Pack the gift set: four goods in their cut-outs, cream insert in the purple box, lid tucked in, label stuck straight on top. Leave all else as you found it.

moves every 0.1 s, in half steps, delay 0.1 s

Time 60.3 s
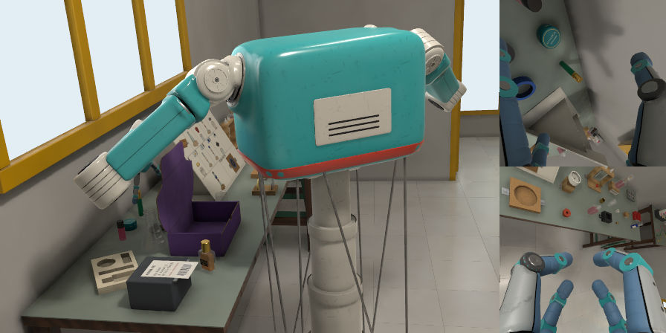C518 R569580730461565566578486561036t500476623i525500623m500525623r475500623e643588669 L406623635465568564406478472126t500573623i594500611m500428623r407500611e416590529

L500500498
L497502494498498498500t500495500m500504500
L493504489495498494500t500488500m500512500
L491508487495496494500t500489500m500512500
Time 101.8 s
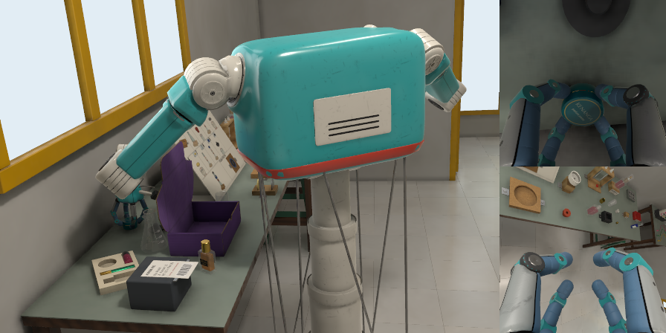C518 R569580730461565566578486561036t500476623i525500623m500525623r475500623e643588669 L396664642484599504543510410041t500527623i528500623m500472623r473500622e415601570

L516450474516494505500
L502440460527490510500
L486436437535484515500
L475438420540480518500
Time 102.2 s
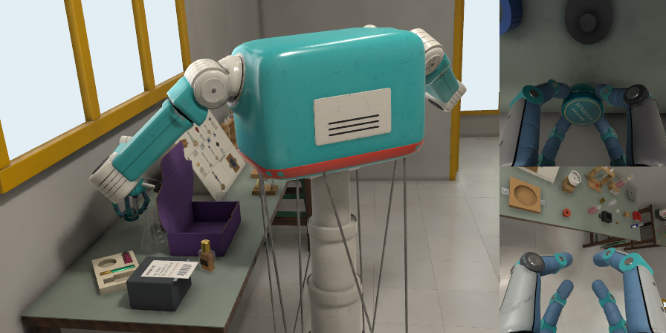C518 R569580730461565566578486561036t500476623i525500623m500525623r475500623e643588669 L399654638480597515546523414041t500527623i528500623m500472623r473500622e414599558

L471452400534476517500
L474470388521474512500
L481494381507470505500
L489516380494470497500
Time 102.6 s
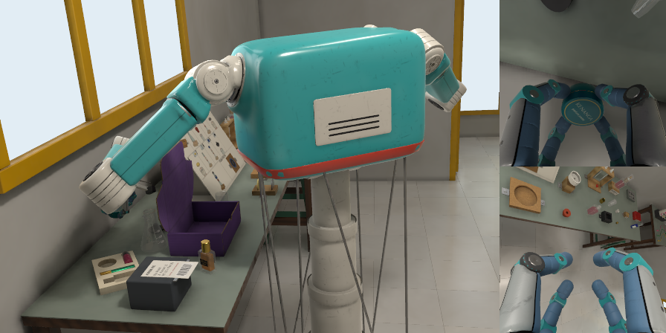C518 R569580730461565566578486561036t500476623i525500623m500525623r475500623e643588669 L392644618464588532555547431041t500527623i528500623m500472623r473500622e418593529

L499534384483470486500
L506542391476470476500
L510542407473472468500
L511536425475478466500
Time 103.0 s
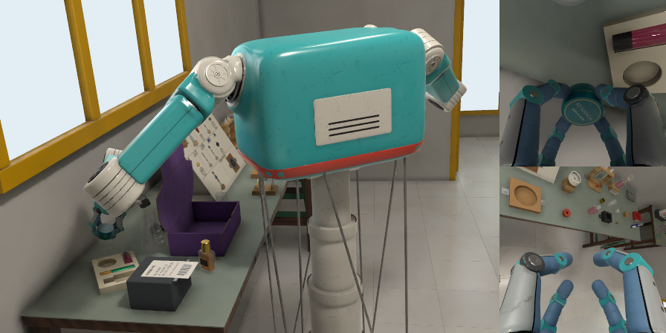C518 R569580730461565566578486561036t500476623i525500623m500525623r475500623e643588669 L392650592467593514573535442041t500527623i528500623m500472623r473500622e426589515

L509526447480484474500
L507516467486490483500
L503506484
hold
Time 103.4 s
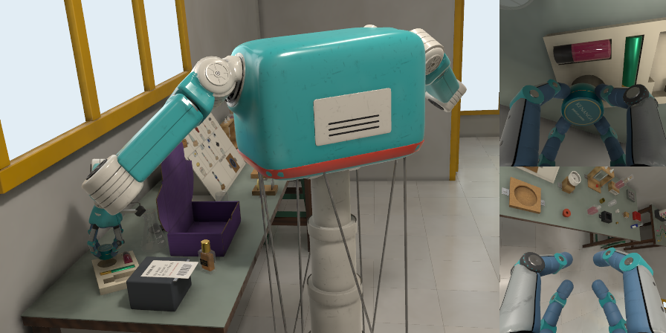C518 R569580730461565566578486561036t500476623i525500623m500525623r475500623e643588669 L394656579485599497585511449041t500527623i528500623m500472623r473500622e425588515

L500498500500500500500
hold
hold
L502500500
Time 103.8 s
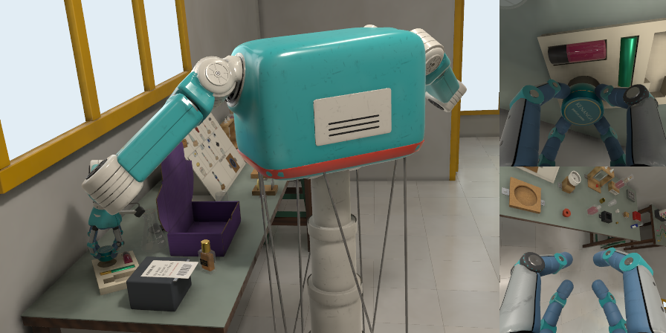C518 R569580730461565566578486561036t500476623i525500623m500525623r475500623e643588669 L394656579486599496585510449041t500527623i528500623m500472623r473500622e425588515

L502502500
L504504502
L504506502
L502504500
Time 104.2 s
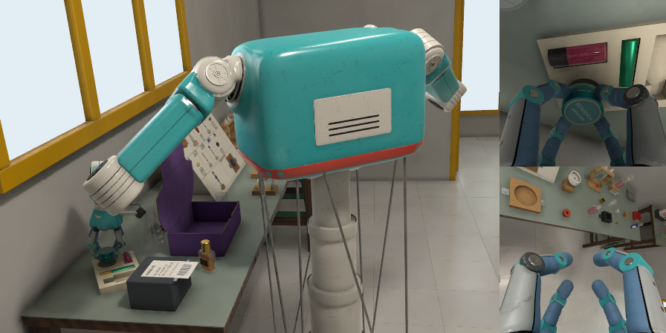C518 R569580730461565566578486561036t500476623i525500623m500525623r475500623e643588669 L395658579486599496585510449041t500527623i528500623m500472623r473500622e425588515

L500504500
L500506500
L500508500
L500506500
